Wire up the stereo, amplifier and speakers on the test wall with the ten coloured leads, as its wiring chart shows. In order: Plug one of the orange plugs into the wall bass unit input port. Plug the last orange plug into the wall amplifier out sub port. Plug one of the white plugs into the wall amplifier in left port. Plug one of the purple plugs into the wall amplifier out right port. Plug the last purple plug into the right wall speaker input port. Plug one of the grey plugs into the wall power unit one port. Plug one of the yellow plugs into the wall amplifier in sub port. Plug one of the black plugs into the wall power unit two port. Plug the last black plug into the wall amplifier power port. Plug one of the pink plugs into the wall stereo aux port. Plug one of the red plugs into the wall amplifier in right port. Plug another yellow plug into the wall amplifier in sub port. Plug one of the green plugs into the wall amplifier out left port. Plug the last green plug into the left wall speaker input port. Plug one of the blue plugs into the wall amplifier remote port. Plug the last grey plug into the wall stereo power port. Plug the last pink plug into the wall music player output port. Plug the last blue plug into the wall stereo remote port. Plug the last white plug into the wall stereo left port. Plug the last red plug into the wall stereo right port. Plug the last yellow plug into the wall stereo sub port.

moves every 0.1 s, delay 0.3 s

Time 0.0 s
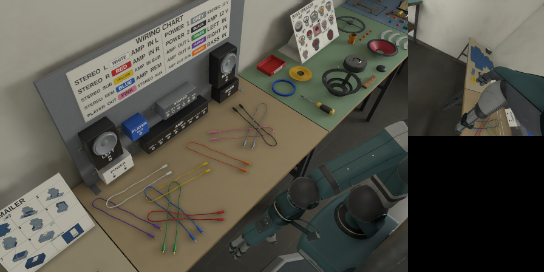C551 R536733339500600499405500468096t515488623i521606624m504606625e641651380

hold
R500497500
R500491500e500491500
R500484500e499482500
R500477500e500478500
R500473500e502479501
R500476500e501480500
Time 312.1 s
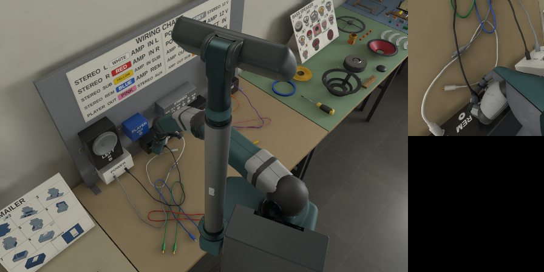C551 R452822500516572568448564444001t518535606i519556609m507546562e502710432

R497496504
R497497504
hold
hold
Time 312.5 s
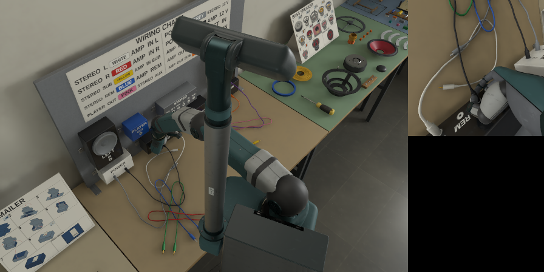C551 R451823501516572568448564444001t519535606i519556609m507546562e502711432

R499498501t500517489i503483487
R501499499t500516491i503484489
R502499498t500514492i503485490
Ri502486491
R501499499t500513492i503487491
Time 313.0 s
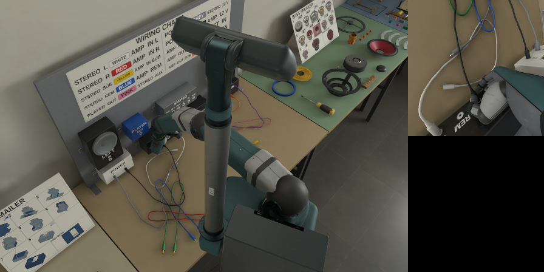C551 R451822501515571568447564445001t519535606i519556609m507546562e502711432

R500499500t500510495i502490494
Rt500503498i500496498
Rt501499500i500501500
Rt500497501i499503500
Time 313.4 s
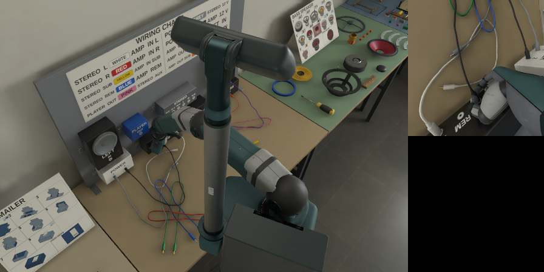C551 R451822501515571568447564445001t518535606i519556609m507546562e502710432

Rt500494501i499505500
Rt499491501i499510499m500499505
Rt500497500i499507499m500499506
Rt500500499m500500506
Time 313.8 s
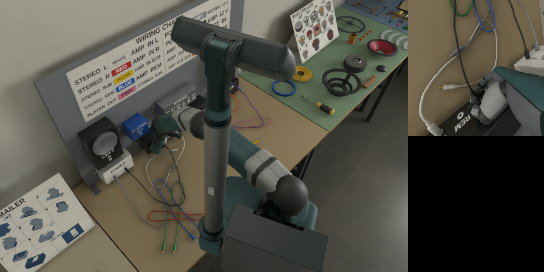C551 R451822501515571568447564445004t518533607i518558609m507546562e502710432

R500499499i500500499m499500506
R500496496m499499505
R499493492500499500500i500499500m500499504
R497489489500498500500m500500502
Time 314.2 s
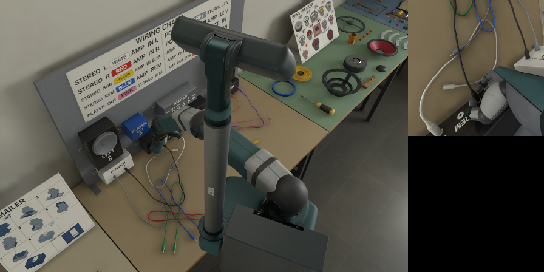C551 R451822501515571568447564445012t518528607i517566608m507545569e502710432

R497487487500498500500m500500502
R498487488500498500500m500500501
R498489489
R499493493
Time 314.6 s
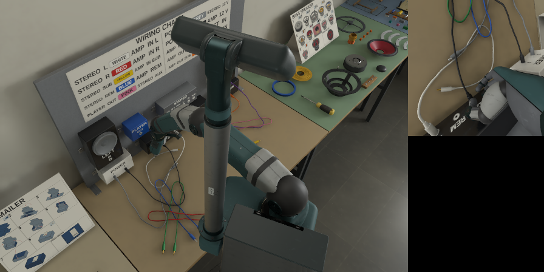C551 R450819497514571569448565444011t518529606i517565608m506544573e501705431

hold
hold
R501500501
hold
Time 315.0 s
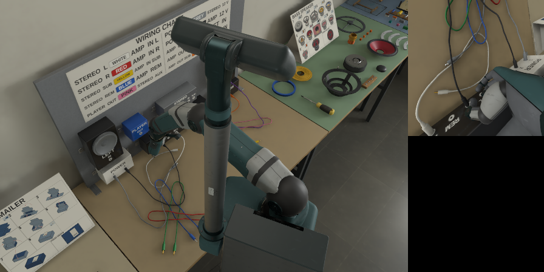C551 R450815493513571569449564443011t518529606i517565608m506544574e500698429

R500500500
R506500502500503501500
R516499506500508502500
R527498511500512504500
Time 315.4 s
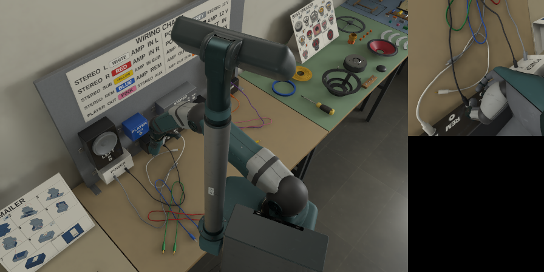C551 R450815493513571569449564443011t518529606i517565608m506544574e500698429

R535498514500516505500
R542499516500520506500
R548498519500523506500
R552498521500525507500
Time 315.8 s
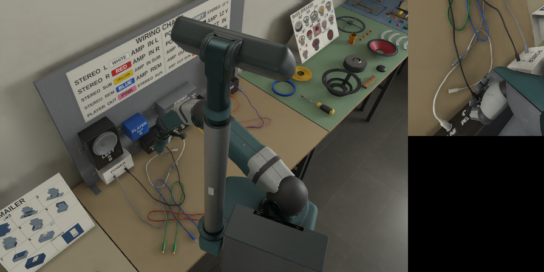C551 R458815497520572567439562451011t518529606i517565608m506544574e503696431

R555498522500527508500
R556498523500527508500
R558498523501528508500
R557497523501527509500
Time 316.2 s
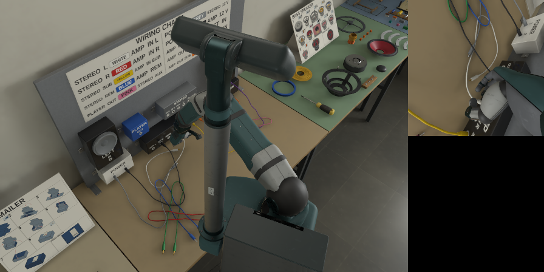C551 R480814504535575557420555477011t518529606i517565608m506544574e513690437

R557497524501527509500
R557498523501527509500
R558498523502527509500
R558497523503526509500
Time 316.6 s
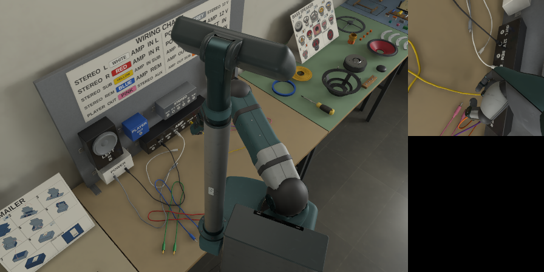C551 R505813514545579541411544514011t518529606i517565608m506544574e526687443

R559497523503526509500
R560498523503526509500
R560498522503526510500
R561498522504526510500
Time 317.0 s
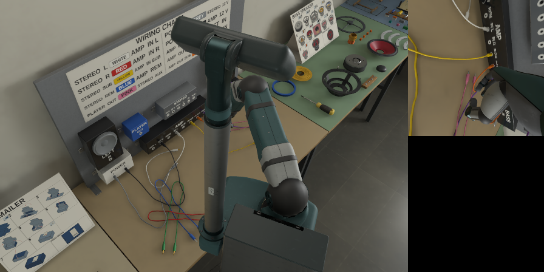C551 R529812523547585524419530551011t518529606i517565608m506544574e539686447

R561497523505526510500
R559497522505525510500
R557498520505523509500
R552500518505520508500
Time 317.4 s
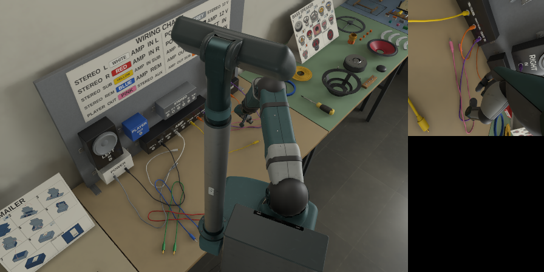C551 R555812532540591510443516580011t518529606i517565608m506544574e554689450

R546503516505517507500
R537510513504513505500
R526519509502508503500
R517523505501504501500
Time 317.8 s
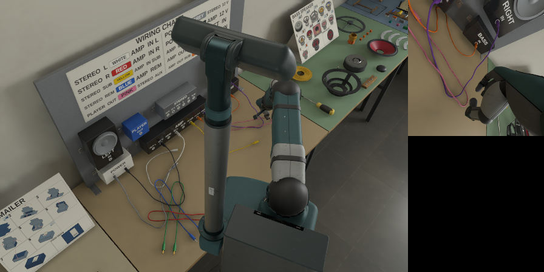C551 R578811541530595505471504596011t518529606i517565608m506544574e567694452

R512522503
R508517502
R505512502501500500500
R503507501
